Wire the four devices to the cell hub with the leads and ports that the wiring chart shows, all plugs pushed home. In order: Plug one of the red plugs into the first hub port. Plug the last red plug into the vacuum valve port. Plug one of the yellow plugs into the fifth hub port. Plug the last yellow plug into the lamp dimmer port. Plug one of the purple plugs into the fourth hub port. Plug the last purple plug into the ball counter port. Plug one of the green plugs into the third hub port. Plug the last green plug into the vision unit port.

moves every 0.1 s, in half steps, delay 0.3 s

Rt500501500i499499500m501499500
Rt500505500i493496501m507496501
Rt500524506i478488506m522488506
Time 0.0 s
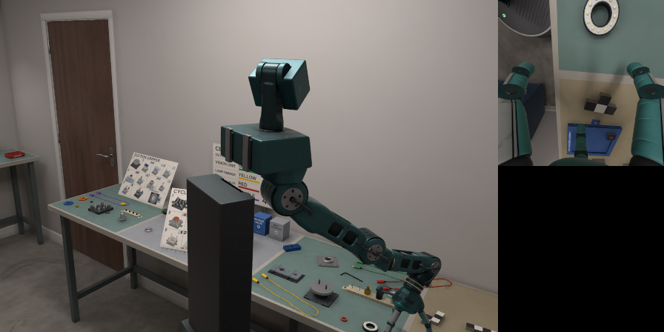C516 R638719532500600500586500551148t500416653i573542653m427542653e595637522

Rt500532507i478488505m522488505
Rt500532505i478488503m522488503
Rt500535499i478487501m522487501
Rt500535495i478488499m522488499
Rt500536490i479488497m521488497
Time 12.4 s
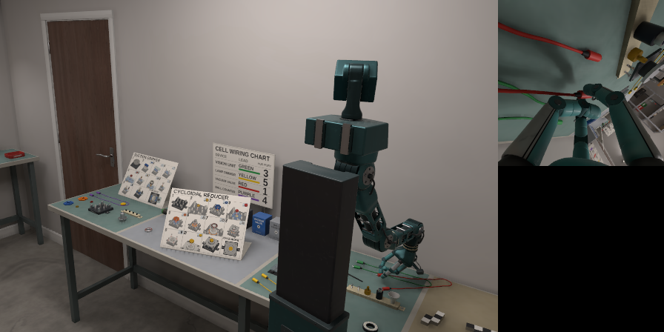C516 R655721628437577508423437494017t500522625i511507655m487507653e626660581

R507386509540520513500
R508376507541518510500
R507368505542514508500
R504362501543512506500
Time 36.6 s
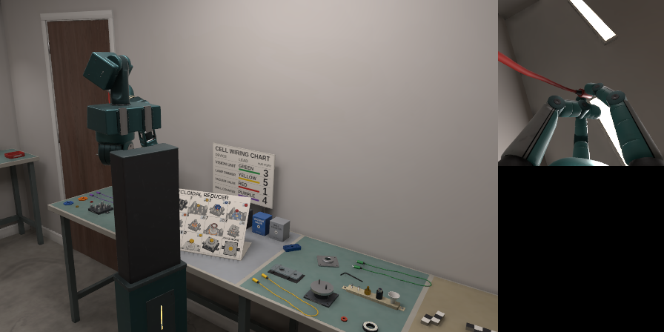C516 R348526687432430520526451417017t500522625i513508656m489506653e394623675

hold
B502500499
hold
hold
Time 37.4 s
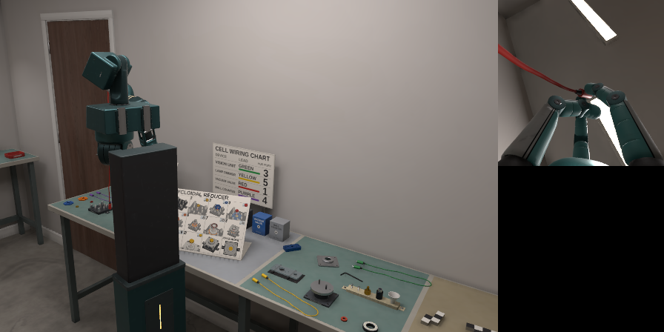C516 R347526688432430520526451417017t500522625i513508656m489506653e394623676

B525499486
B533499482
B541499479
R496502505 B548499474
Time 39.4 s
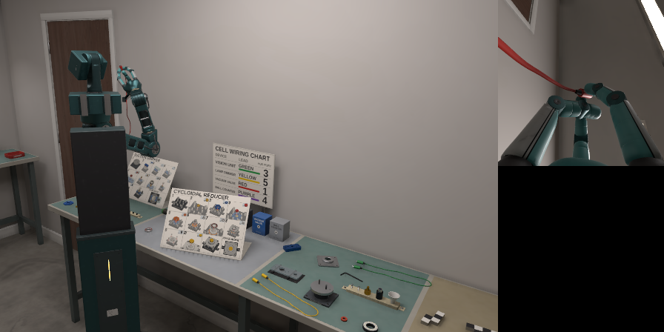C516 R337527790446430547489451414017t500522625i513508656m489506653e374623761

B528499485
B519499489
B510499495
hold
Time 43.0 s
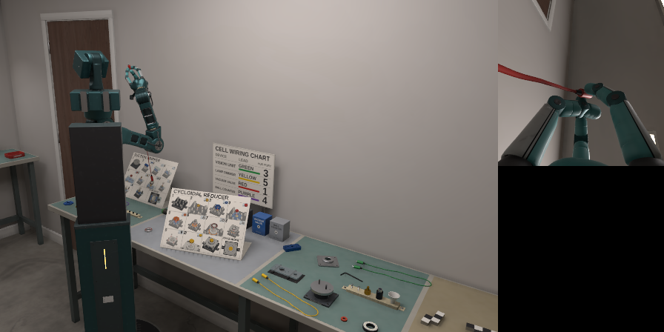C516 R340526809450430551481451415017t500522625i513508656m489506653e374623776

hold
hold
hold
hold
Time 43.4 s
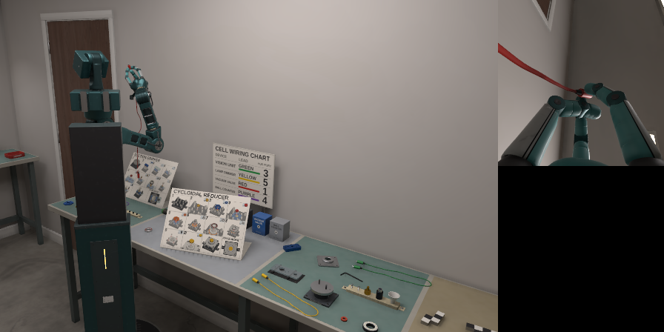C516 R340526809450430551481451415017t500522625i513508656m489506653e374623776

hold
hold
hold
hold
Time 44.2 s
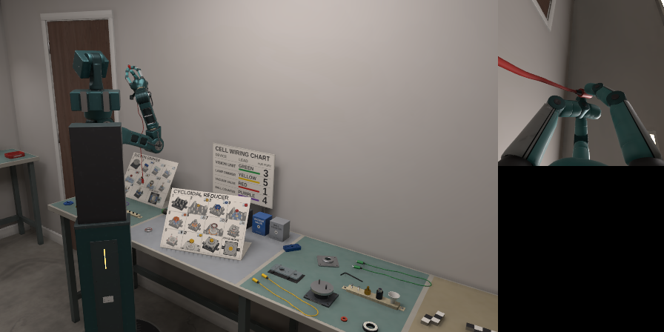C516 R340526809450430551481451415017t500522625i513508656m489506653e374623776

hold
hold
hold
hold
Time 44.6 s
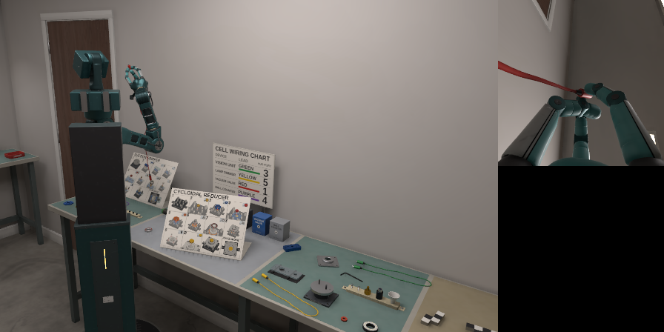C516 R340526809450430551481451415017t500522625i513508656m489506653e374623776

hold
hold
hold
hold
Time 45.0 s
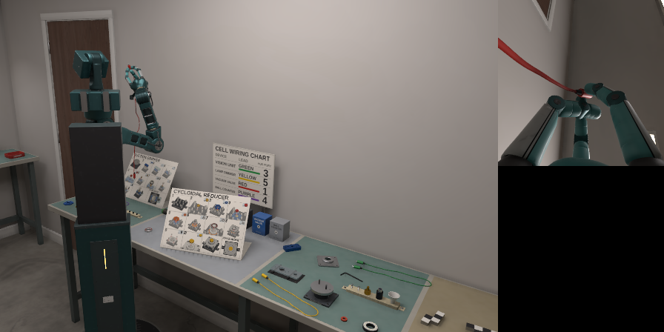C516 R340526809450430551481451415017t500522625i513508656m489506653e374623776

hold
hold
hold
hold
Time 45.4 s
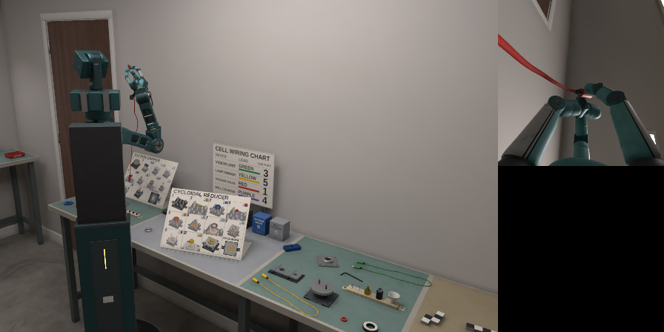C516 R340526809450430551481451415017t500522625i513508656m489506653e374623776

hold
hold
hold
hold
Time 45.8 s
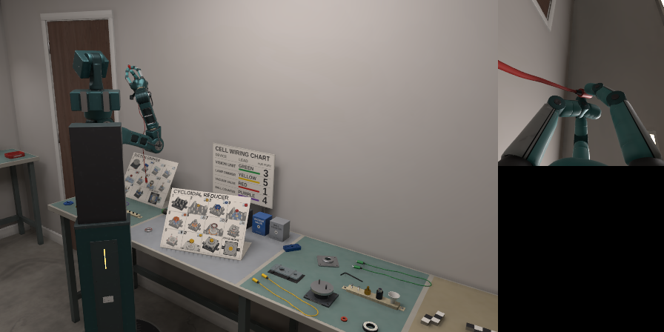C516 R340526809450430551481451415017t500522625i513508656m489506653e374623776

hold
hold
hold
hold
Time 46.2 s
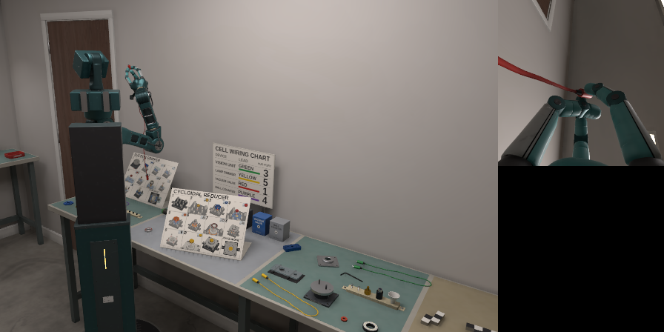C516 R340526809450430551481451415017t500522625i513508656m489506653e374623776

R507500492502500501500
R518502481506500500500
R534502468510502502500
R545500455513504501500
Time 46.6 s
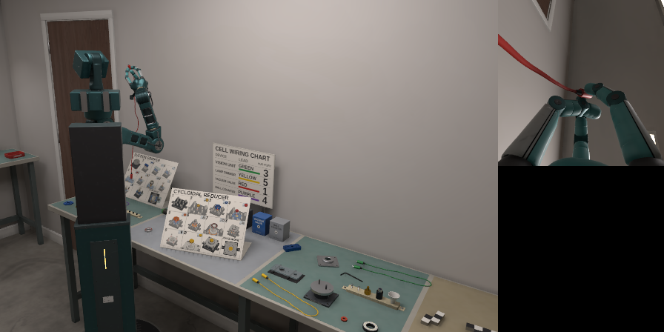C516 R340526809450430551481451415017t500522625i513508656m489506653e375623776

R561498442515508501500
R572498431518512505500
R583498423519516507500
R592498418519520507500
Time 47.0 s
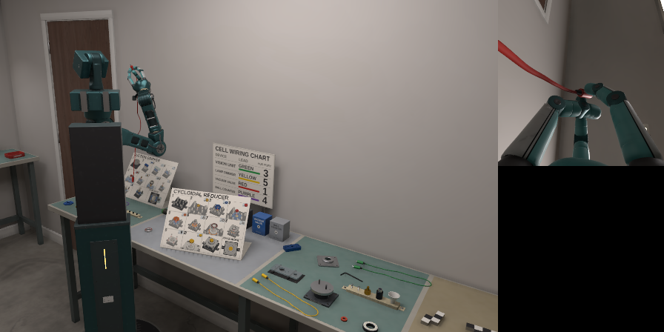C516 R348526801452426547480458412017t500522625i513508656m489506653e383627766

R598498413518522509500
R597500409519524512500
R590504410517522513500
R577506416515520510500
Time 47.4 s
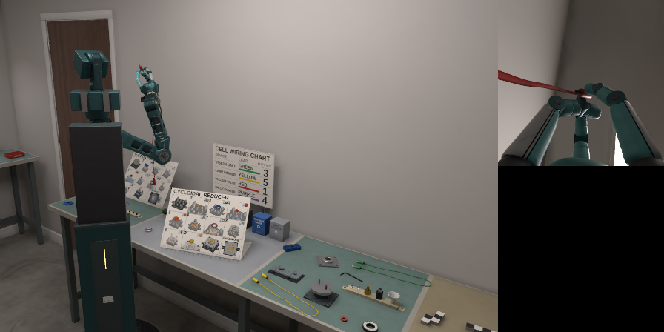C516 R369526782463417542468469411017t500522625i513508656m489506653e392633746

R562510429512516509500
R548514443510514508500
R536518462506510507500
R526522476502506505500
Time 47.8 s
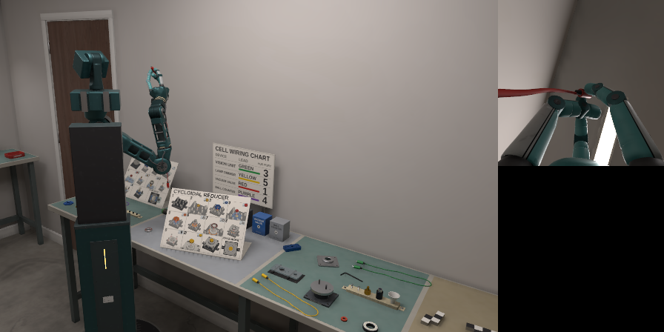C516 R385527766474411538458475413017t500522625i513508656m489506653e394640727

R516524487500502504500
R511526494
R505526498499500502500
R502526501497500503500
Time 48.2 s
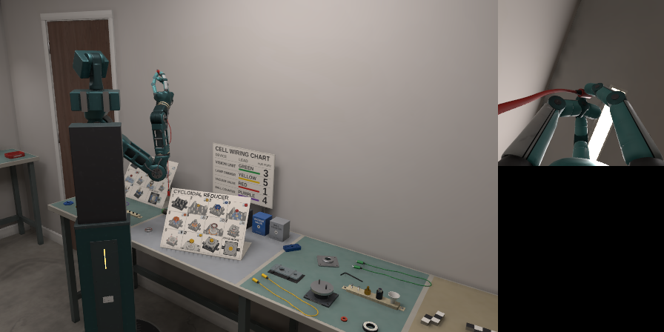C516 R392531758481409537453475415017t500522625i513508656m489506653e390645721

R497528501
R496528500
R496528500498500499500
R496528500
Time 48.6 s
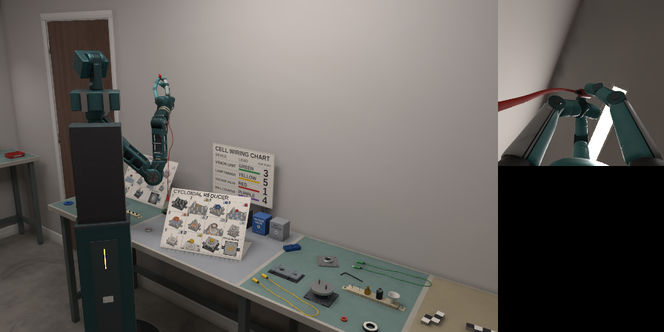C516 R393536758482409538454473415017t500522625i513508656m489506653e385650719

R498528499497500501500
R498528499497500501500
R500528500497502501500
R501528498497502501500
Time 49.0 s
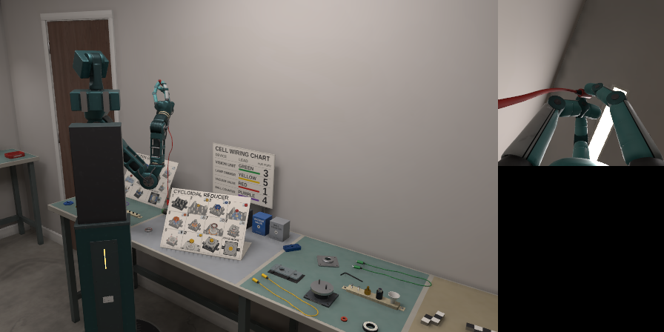C516 R392543758483410539454472416017t500522625i513508656m489506653e380655718

R501528498497500503500
R500528500
R500528500499502502500
R500528500499502504500
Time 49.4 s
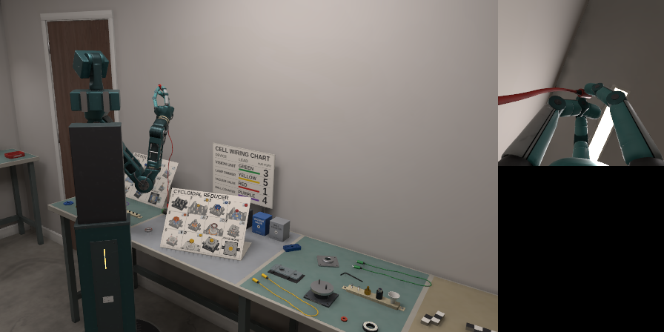C516 R392549757484410541453470417017t500522625i513508656m489506653e374659717

R498528499
R498528499499500502500
R500528500499502502500
R500528500497502503500
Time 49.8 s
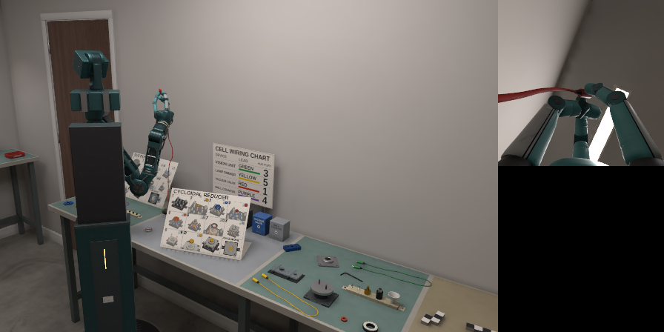C516 R393555757487410542454468417017t500522625i513508656m489506653e368663716

R498528499497502503500
R498528499499502504500
R498528499499502504500
R498526499499502504500
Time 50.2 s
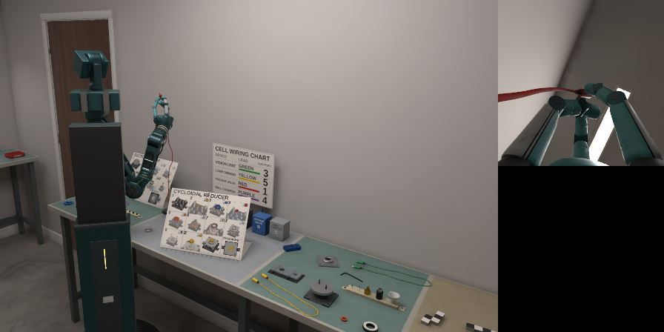C516 R392561757489411544453466418017t500522625i513508656m489506653e361666716

R500516500
hold
hold
hold
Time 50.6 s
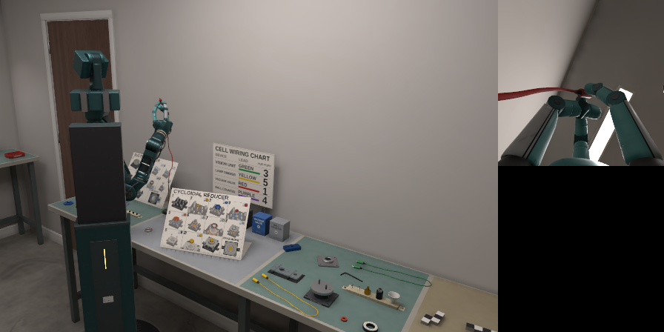C516 R392567757492411545453464419017t500522625i513508656m489506653e355669715

hold
hold
hold
hold
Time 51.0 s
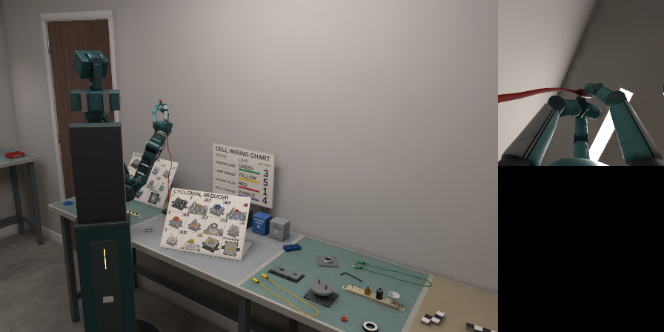C516 R393567757492411545453464419017t500522625i513508656m489506653e355669715

R498512499499502502500
R498524499499502504500
R496528499498502506500
R496528499496502505500
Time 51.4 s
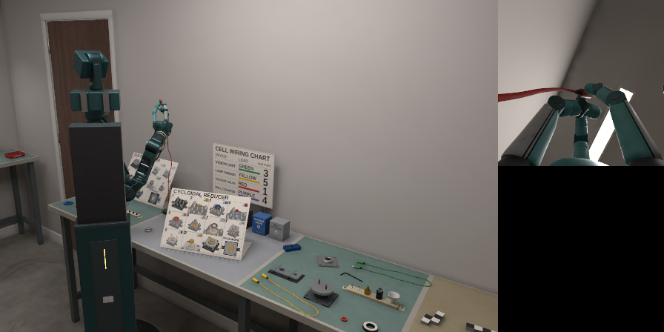C516 R392567757492411545453464420017t500522625i513508656m489506653e354669715

R498528499496504505500
R502528501496504505500
R511528500495508507500
R520530499495512509500
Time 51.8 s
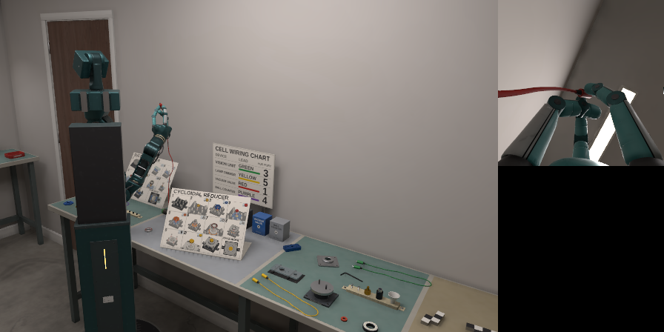C516 R392573757496412547453460421017t500522625i513508656m489506653e347671714

R532532500491516512500
R544532498489522513500
R557536496485526516500
R567540494485530518500
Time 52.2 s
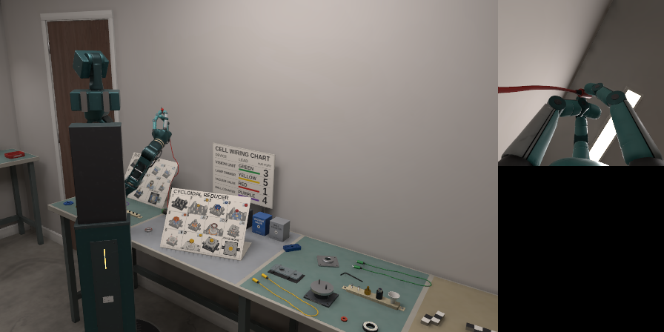C516 R396580757506414551449453428017t500522625i513508656m489506653e341672714

R579548490481532521500
R588558489478534524500
R595572487475534527500
R598584486471532530500
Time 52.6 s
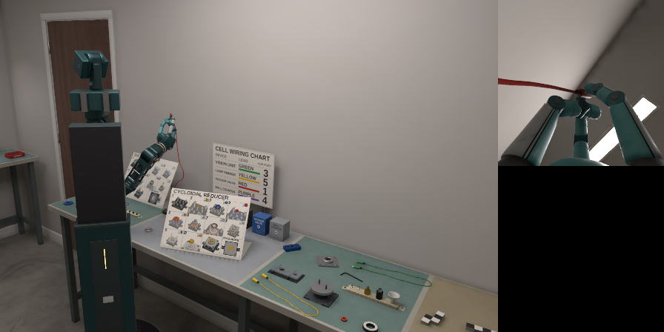C516 R408588756525421556443441442017t500522625i513508656m489506653e340672713

R599596482467530535500
R600602481465528536500
R598600480464528538500
R593594480462526537500
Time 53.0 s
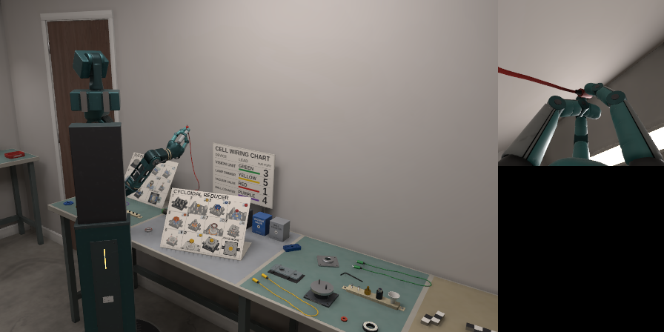C516 R429604753552440561446422469017t500522625i513508656m489506653e344672713

R587582480463524535500
R582568482466522532500
R575556490467520530500
R566550500468518528500
